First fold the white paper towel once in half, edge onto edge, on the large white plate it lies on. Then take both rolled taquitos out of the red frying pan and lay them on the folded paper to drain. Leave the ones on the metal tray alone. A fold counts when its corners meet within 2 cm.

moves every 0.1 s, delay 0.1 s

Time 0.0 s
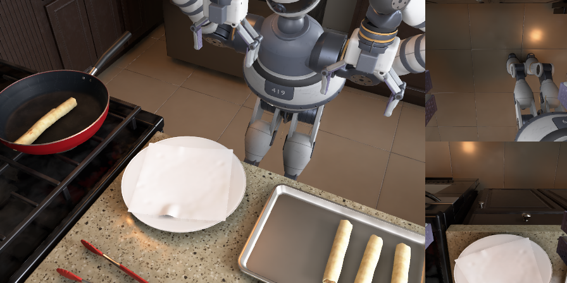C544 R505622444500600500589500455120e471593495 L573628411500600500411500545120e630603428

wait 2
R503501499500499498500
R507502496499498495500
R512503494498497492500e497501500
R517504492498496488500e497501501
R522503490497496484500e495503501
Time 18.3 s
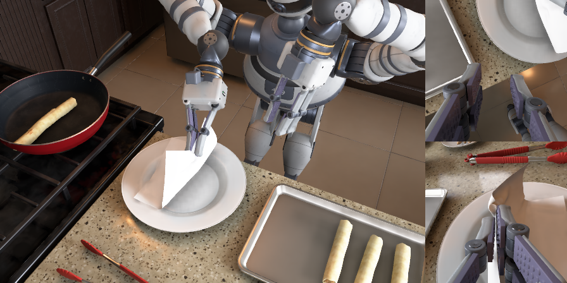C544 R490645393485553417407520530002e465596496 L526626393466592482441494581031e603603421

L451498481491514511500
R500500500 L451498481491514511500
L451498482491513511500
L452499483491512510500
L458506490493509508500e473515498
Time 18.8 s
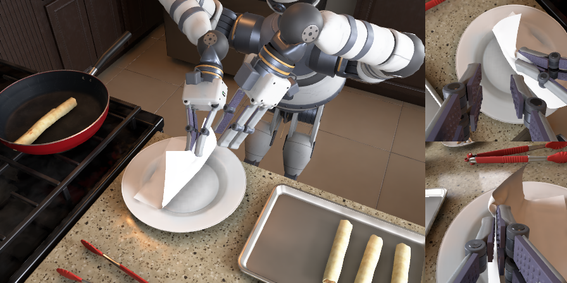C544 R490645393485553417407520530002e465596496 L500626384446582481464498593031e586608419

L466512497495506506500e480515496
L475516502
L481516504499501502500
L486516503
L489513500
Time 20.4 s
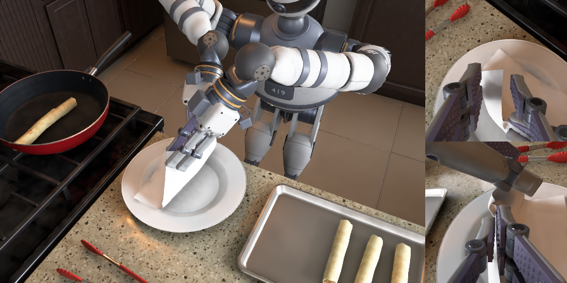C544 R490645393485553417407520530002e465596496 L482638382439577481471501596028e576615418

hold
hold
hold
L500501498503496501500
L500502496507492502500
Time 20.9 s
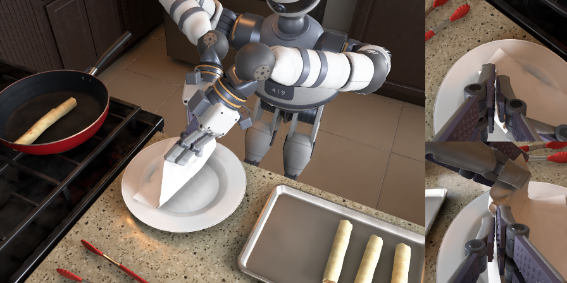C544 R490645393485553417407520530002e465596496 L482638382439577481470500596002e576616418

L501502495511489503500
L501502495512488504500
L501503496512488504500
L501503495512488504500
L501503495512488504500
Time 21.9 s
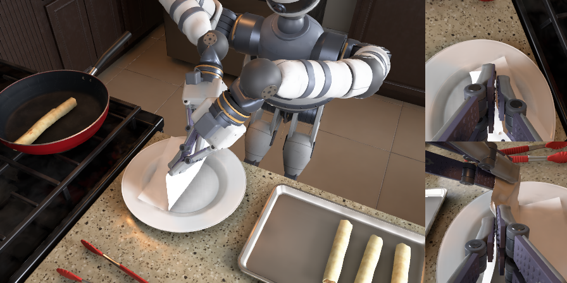C544 R490645393485553417407521530002e465596496 L483641377436576486437459566001e575618417

L501503495512487503500
L501503496512487504500
L501502495512488504500
L501502495512488504500
L500503495511489503500
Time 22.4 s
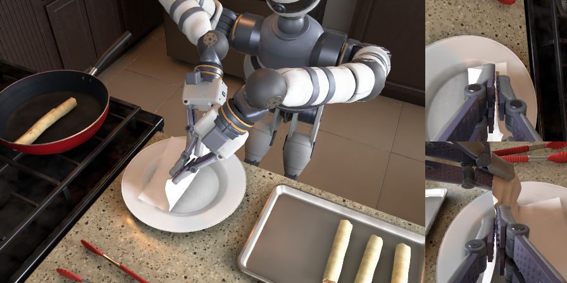C544 R490645393485553417407520530002e465596496 L483642375434574488428442538001e575619417

L500502496508491503500e501505497
L500501498505494502500
hold
L500499499
hold
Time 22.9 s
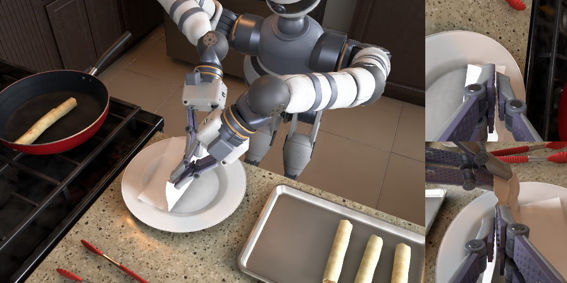C544 R490645393485553417407520530002e465596496 L483643374433573489426436523001e575621416

L500500499499500500524
L500500500
L501498501499500500526
L507491502
L514484503500501500512
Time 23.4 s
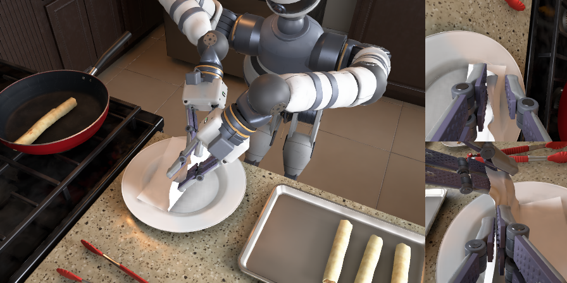C544 R490645393485553417407520530002e465596496 L485641374433573488426437524028e577620416

L520479504500501499500
L525477504500501498506
L535480506500501496500
L544483507501502494506
L550486508501503493500e535491498
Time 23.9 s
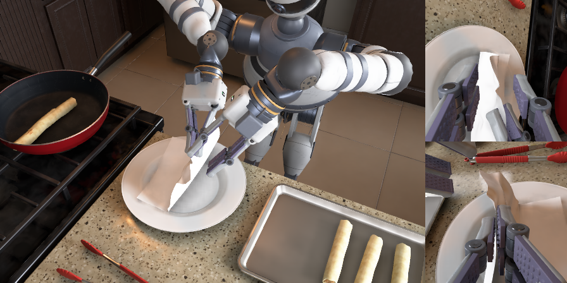C544 R490645393485553417407521530002e465596496 L501630377436576489424440525043e590612415

L552488508501503492507e534493499
L553489508501503491500e532493502
L553490509501503491507
L551489509501503491500
L548489508501503491503
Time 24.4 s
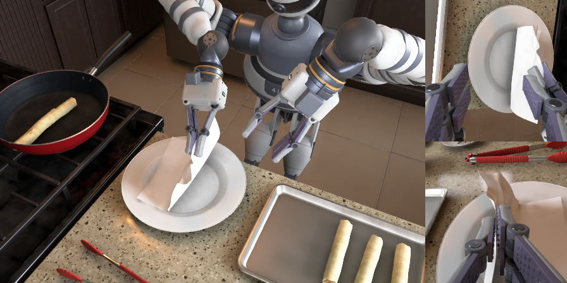C544 R490645393485553417407521530002e465596496 L528624381447584492418451528057e609609417

L539492506501503493500
L528494505501502495500
L515497502
L505499501500501498500
L500501500
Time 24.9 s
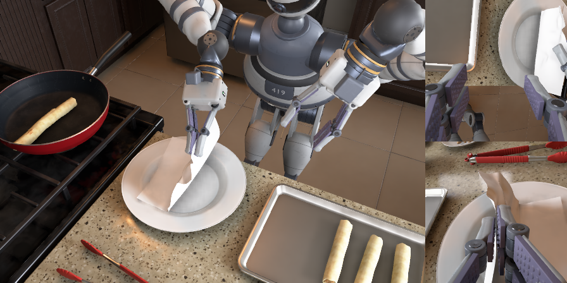C544 R490645393485553417407521530002e465596496 L541621383453588494415457531060e615607419

hold
hold
hold
R506506497501500502500e501504492
R513511495503500504500e502509483
R516515494503500504500e503511480
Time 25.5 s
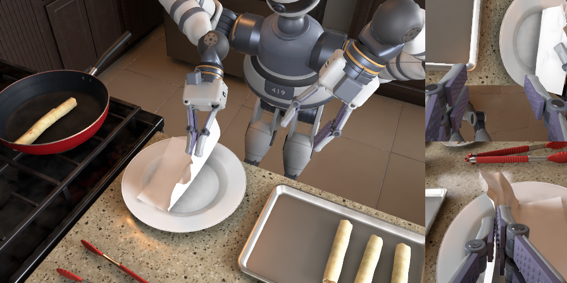C544 R492646392484554417406518530002e466598493 L541621383454588494415457531060e614607419

R514515495503500503500e503511481
R512515495503499503500e502513482
R511514496502499503500e501513484
R507510498501500502500e501509489
R502503500500500501500
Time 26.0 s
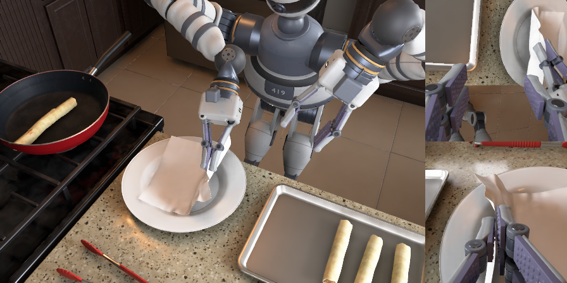C544 R499654390481557420405511531002e467603484 L541622383454588494415457531060e614607419

hold
hold
hold
hold
R495494502500499497500
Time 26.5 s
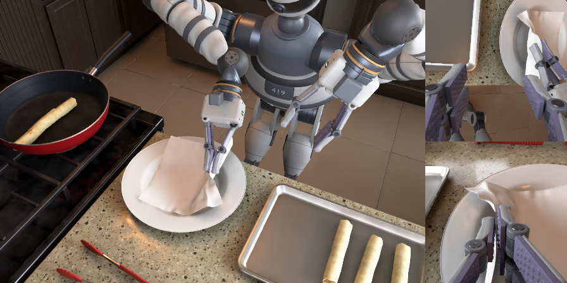C544 R499654390481557420405511530002e467603484 L541621383454588494415457531060e614607419

R490489505499498493500
R486487507498498491500
R485488507498498491500
R483490506498498492500
R482493505498499492500
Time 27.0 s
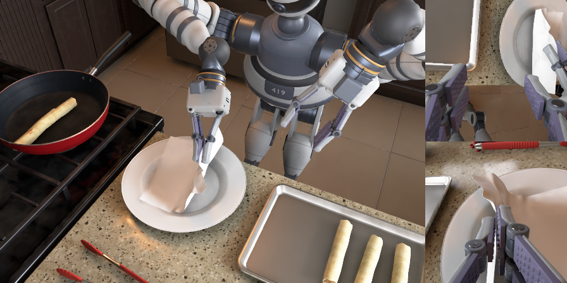C544 R492648393492556418407525526002e456606493 L541621383453588494415457531060e615607419

R482496505498500492500
R484496504498500493500
R490498503
hold
hold
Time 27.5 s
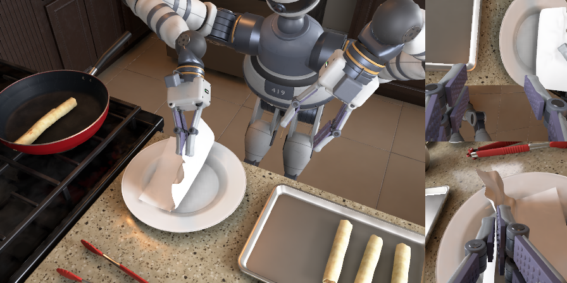C544 R485647395497555416410534525002e450609499 L541621383453588494415457531060e614607419

hold
hold
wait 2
R493502501499500497500
R486505503498499495500
R483508504498499494500
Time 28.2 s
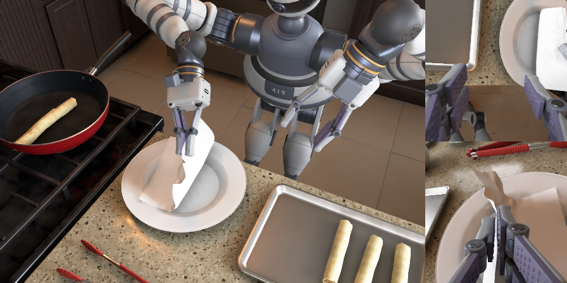C544 R483647395499554416410537525002e448611501 L541621383453588494415457531060e614607419

R485509504498499494500
R486511504498500494500
R487512504498500494500
R489513503498500495500
R491512502498500496500
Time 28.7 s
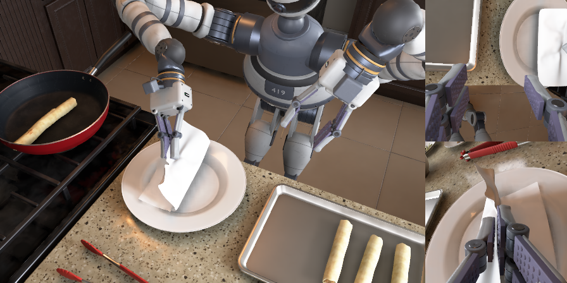C544 R476653397505551414415547522002e441618507 L541621383453588494415457531060e614607419

R495507501
R498502501500500499500
hold
R500500500
hold
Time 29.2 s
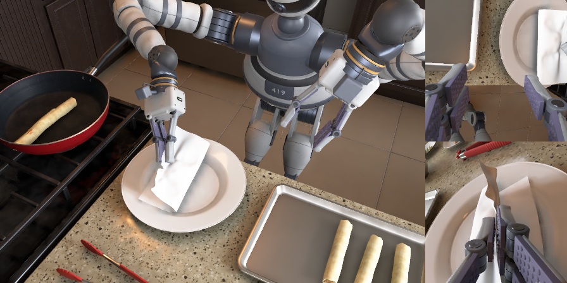C544 R474656398507550413416550522002e440620508 L541621383454588494415457531060e614607419

hold
R498501499501498500500
R496501498501495499500
R496501498501494498500
R496501499500495498514
R498500499500497499500
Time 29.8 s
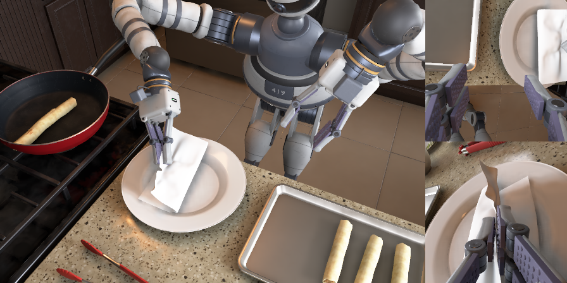C544 R472656397514550415416551516002e440621509 L541621383454588494415457531060e614607419

hold
hold
hold
hold
R498500501
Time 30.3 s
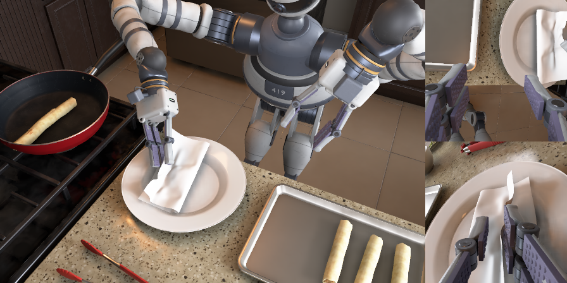C544 R472656397515551415416552516016e440621509 L541621383454588494415457531060e614607419

R490497503
R481492505500500501513
R477484507503501505500
R477475507507502509539
R483466506511502514500
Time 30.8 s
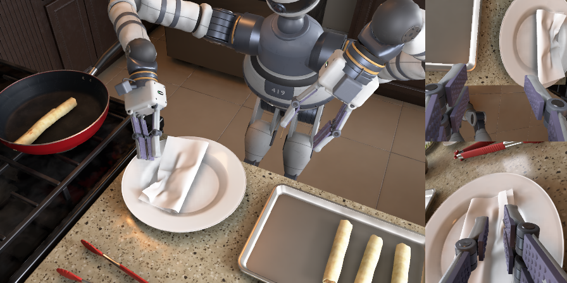C544 R463650400510555417413545519027e440619513 L541621383454588494415457531060e614607419

R488460505514502517540e517475486
R492464504513503517520e518478482
R495472503511503514500e516483483
R497483502506502508500
hold
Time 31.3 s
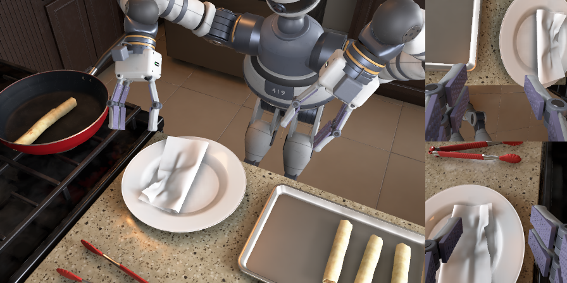C544 R459633402492571430406518528070e447609506 L541621383453588494415457531060e614607419

hold
R500500499
R499499500
R489499505502501502500e496506500
R476500510504502504500e494508502
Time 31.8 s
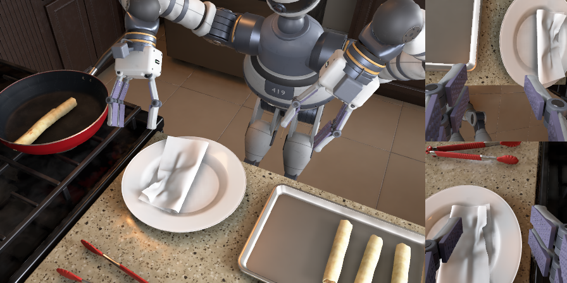C544 R457633402491571431406516529070e447610506 L541621383453588494415457531060e614607419

R464500515506503505500e495505506
R456498519507504507500e496502508
R450498522508505508500
R448498522508505509500
R447499522508506509500
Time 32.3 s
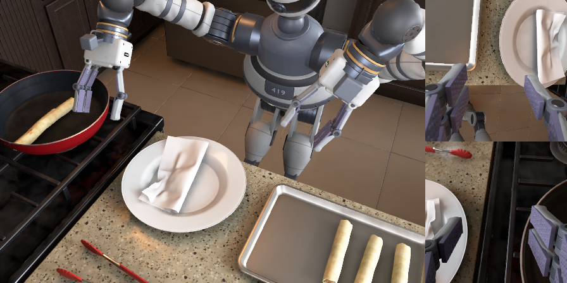C544 R433633412477577441407500537070e444612510 L541621383453588494415457531060e615607419

R448498522508506509500
R450498521508505508500
R453498520507505508500
R461499517506504507500
R472499512505503505500
